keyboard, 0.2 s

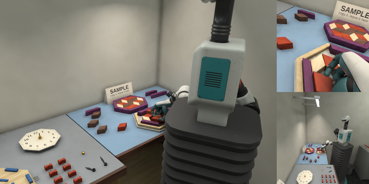R 116 683 1202, -33 90 -27, -65 0 76, 19, tips 17 23 107, 17 69 108, 7 45 63, -10 42 56, -22 41 51. Base. Camera 730, 1 39 92, 100 -2 0

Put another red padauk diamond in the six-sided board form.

> a1 f5 x15
